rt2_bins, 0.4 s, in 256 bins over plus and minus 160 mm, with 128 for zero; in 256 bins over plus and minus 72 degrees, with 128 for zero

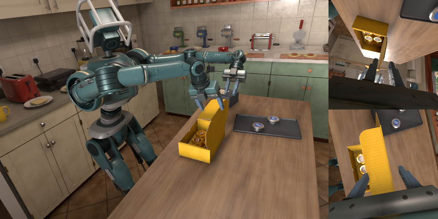R 560 -41 1096, 22 34 -92, 98 -4 22, 76. L 593 172 1077, -3 -77 -63, 100 -4 0, 28. Base. Camera 779 -832 1512, -44 78 -45, 89 45 -10

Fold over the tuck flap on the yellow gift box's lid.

0 140 127 94 122 146 126 171 128 128 128 128 128 128 191 128 128 128
